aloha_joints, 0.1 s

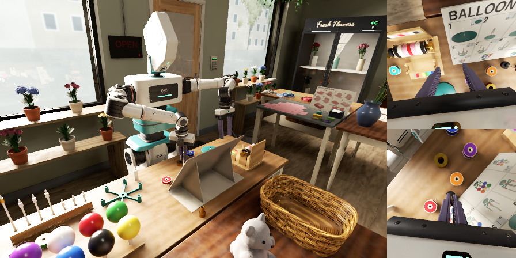R joints 96 28 -109 104 -79 65 128, 393 -48 130, -12 19 -98, 83 56 1, 7. L joints 102 53 -99 114 89 -83 61, 454 229 218, 15 0 -99, 0 -100 0, 63. Torso joints 403. Base. Camera 1174 -702 733, -68 63 -38, 67 74 3
[1.776, 0.932, -1.731, 1.990, 1.549, -1.452, 1.057, 0.49, 1.674, 0.486, -1.902, 1.821, -1.373, 1.127, 2.233, 0.06, 0.403, 0.000, 0.000, 0.000]

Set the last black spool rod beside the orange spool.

[1.776, 0.932, -1.730, 1.990, 1.550, -1.452, 1.057, 0.49, 1.663, 0.486, -1.908, 1.818, -1.384, 1.119, 2.231, 0.00, 0.403, 0.000, 0.000, 0.000]
